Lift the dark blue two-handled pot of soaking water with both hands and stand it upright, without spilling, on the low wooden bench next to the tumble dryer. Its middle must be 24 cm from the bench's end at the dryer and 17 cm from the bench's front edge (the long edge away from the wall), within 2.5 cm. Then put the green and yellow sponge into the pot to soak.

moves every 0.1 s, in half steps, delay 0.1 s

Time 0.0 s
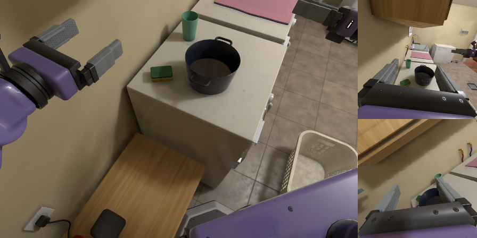C559 R577570378427507568566535567094e676597289 L462560333547507588588506452094e421593211

hold
R500504500 L500504500
R500512500e500514500 L500514500e500514500
R500528500e500528500 L500528500e500528500
R500544500e500544500 L500544500e500544500
R500558500e501554497 L500556500e501554497
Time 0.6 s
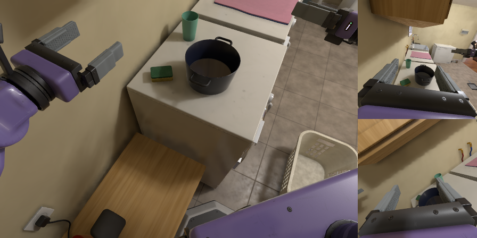C559 R577572378427507568566535567094e676599288 L462561333547507588588506452094e421595211

R500564500e501560497 L500564500e501560497
R500564500e499562498 L500566500e501562497
R500560500e499558498 L500562500e502560499
R500552500e500550500 L500552500e500552500
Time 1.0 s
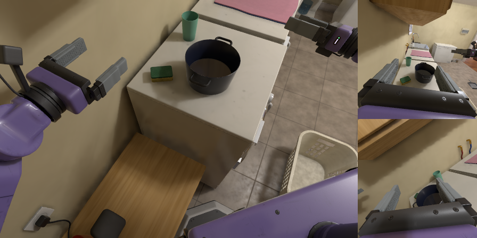C559 R577582378427507568566535567094e676608288 L462572333547507588588506452094e421604211

R500554500e500552500 L500552500e500552500
R500556500e500554500 L500554500e500554500
R500554500e500554500 L500554500e500554500
R500552500e500552500 L500552500e500552500
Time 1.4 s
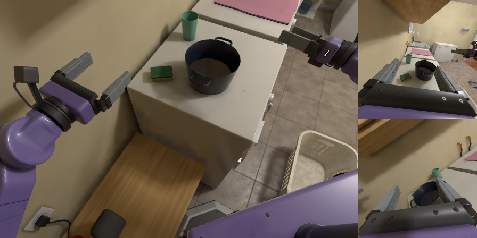C559 R577591378427507568566535567094e676617288 L462581333547507588588506452094e421613211

R500550500e500552500 L500550500e500552500
R499548498e500550500 L500548500e500550500
R500546500e500548500 L500546500e500548500
R500544500e500544500 L500544500e500544500
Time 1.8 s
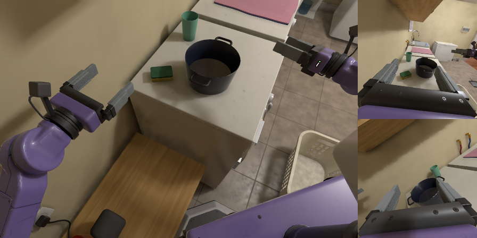C559 R577599378427507568566535567094e676625288 L462589333547507588588506452094e421621211

R500542500e500544500 L500544500e500544500
R500540500e501542502 L500540500e500542500
R500532500e501540504 L500532500e497538503
R500520500e503528503 L500520500
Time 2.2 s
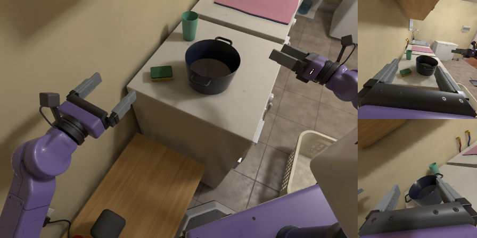C559 R577606378427507568566535567094e676632288 L462596333547507588588506452094e421628211

hold
hold
hold
hold
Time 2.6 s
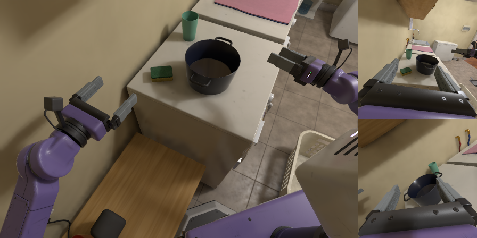C559 R577609378427507568566535567094e676635289 L462599333547507588588506452094e421632211

R497502508499500498500 L513504510495496498500
R493502516498498494500 L527506524488490496500
R491502527494498491500 L548508541480484493500
R490502536494498490500 L562512555472478489500
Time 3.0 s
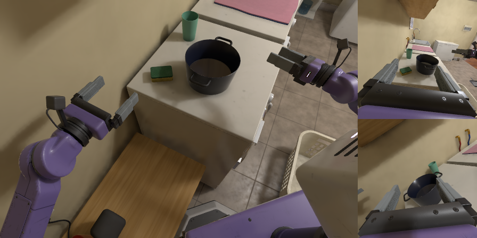C559 R577609378427507568566535567094e676634290 L463599334546508588588504453094e420630212

R487502544492496486500 L573514561469474486500
R484502552492496484500 L577516564466472485500
R480502557490496480500 L577516564466470485500
R479504562489496478500 L574518563464470486500
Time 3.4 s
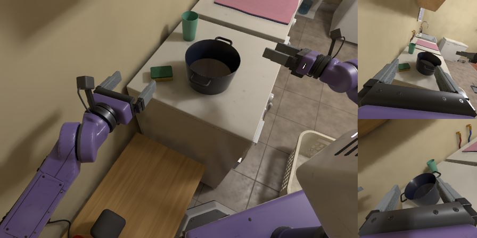C559 R575609385427516566567533567094e675626296 L474601344535521591594491466094e418613222

R479506562489494477500 L571518560464468486500
R479508562489494477500 L568520557464468484500
R480508559487494477500 L566522554464470484500
R479506556487494477500 L563524551462470485500
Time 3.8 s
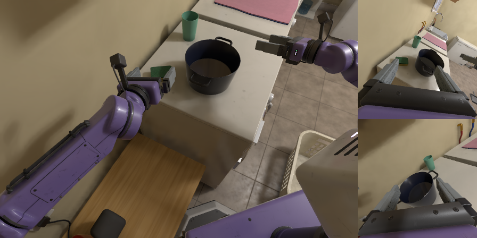C559 R571610395427529562569528567094e670613305 L486604354522537590597479485094e422593238

R480508553486494475500 L559524548463470487500
R481508550488494475500 L556526545463470487500
R484510547489496477500 L553526542464470486500
R483510545489496477500 L551526538464470486500
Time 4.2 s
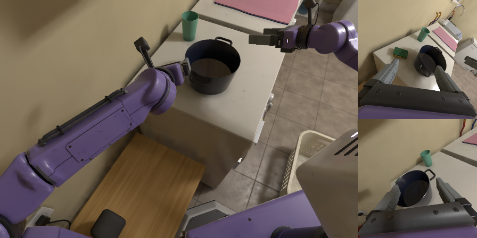C559 R568611403430541558570525567094e663602313 L494607361512552584595471504094e433579254

R484512541489496477500 L548526535464470486500
R485512538489494477500 L547526531462470485500
R486514536489494477500 L543528528464472484500
R487514533487494477460 L540530525464472484460
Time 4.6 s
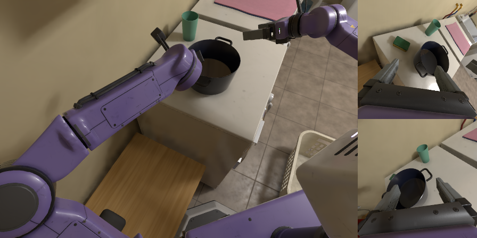C559 R565613411435556552571519568094e654595319 L503612368503570572589466529094e446573266

R486514531487494477460 L537530522464472486460
R487516527487494477460 L533530519463470487460
R489516526489494477474 L531530518463470487477
R489518521489494477500 L529530514463470487500
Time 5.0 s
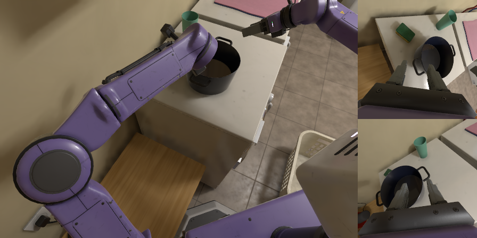C559 R563616417441567545571515569049e645591325 L509617372499583556580467550045e457572277

R491518521489494477500 L524530512464470486500
R491518516489496477500 L523532508464470486500
R492518514489496477500 L517532506464470486500
R494518511489496478500 L517532504464472486500
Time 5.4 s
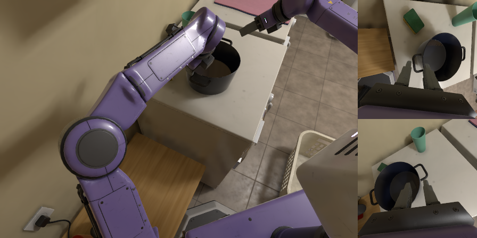C559 R561619420449577539570510571032e635588329 L514622374498593537567474569032e467575285

R495516509490496480500 L513532501464472486500
R496514506492496484500 L513530499466474485500
R497510503493496488500 L508526499471478488500
R498508501496498491500 L506520498477482492500
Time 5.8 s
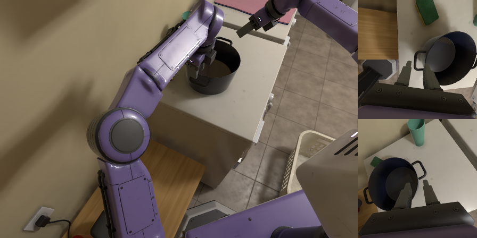C559 R560621422458584533569506572032e627587332 L516627375501598518553484583032e475580292

L501512497487488494500
hold
hold
L500500500
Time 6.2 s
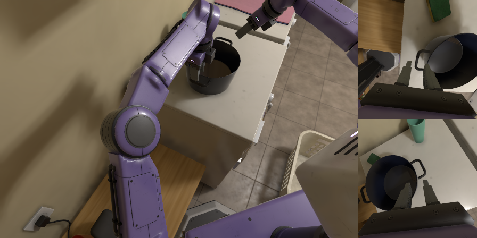C559 R560623422461587531568505573032e624587333 L517630375504600508546491588032e478583295

R500500500
hold
L502506499
L502518499
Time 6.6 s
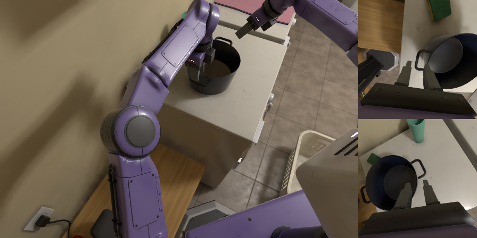C559 R560623422461587531569505573032e624587333 L517630375504600508546491589032e478583295

L504538500
L507560502498500501500
L507570502
L505568502
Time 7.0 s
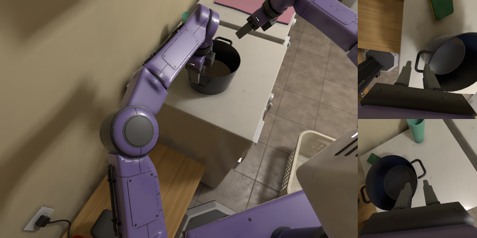C559 R560623422461586531569505573032e624587333 L517635375504600508546491589032e477585296

L503558503
L501546504
L503534501
L501520502
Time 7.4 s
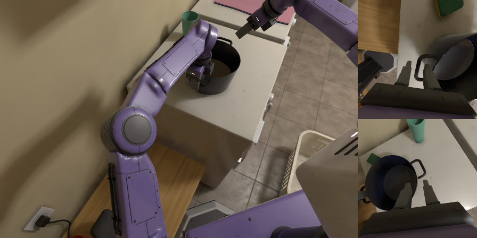C559 R560623422461587531569505573032e624587333 L518645375504600507546492589032e476589298

hold
hold
L499500498500502500468
hold
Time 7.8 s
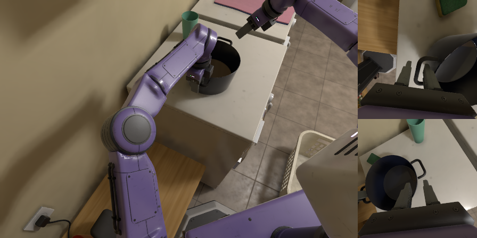C559 R560623422461586531569505573032e624587333 L518647376504600508546491589032e475590298

hold
hold
hold
hold
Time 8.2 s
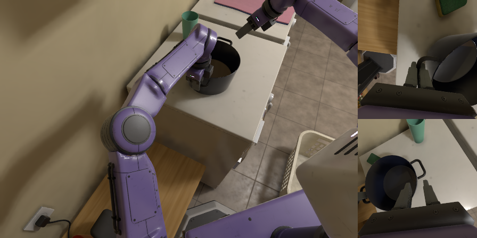C559 R560623422461587531569505573032e624587333 L518647376504600507546491588010e475590298

R500502500 L497500499502502499500
R498504501 L492500501507506497500
R496508501 L482500503512512493500
R494512502 L470498505518518491500
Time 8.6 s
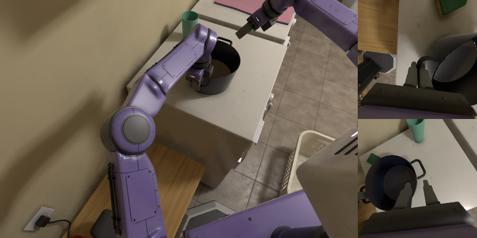C559 R560623422461587531569505573032e624587333 L518647376504600508546491588010e474589298

R493516503499500498500 L462498506522522485500
R491520504 L452498508527526481500
R491522506 L450496509529526480500
R491522506 L449496507527524481500
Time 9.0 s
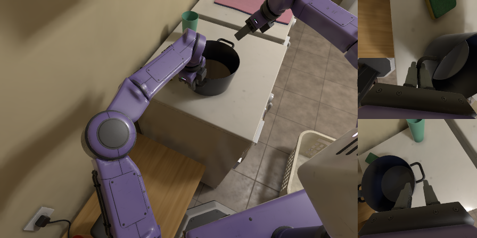C559 R560625423461587531569505573032e623588333 L514647377513597518555478580010e464590294

R491520506 L454494507523518482500
R493514503 L462494506518514485500
R494510502 L472496505513508489500
L480496504
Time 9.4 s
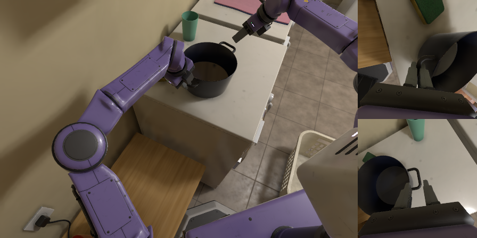C559 R559629424461587531569505573032e622589334 L507647378526592528563462568010e451593289

hold
hold
hold
hold
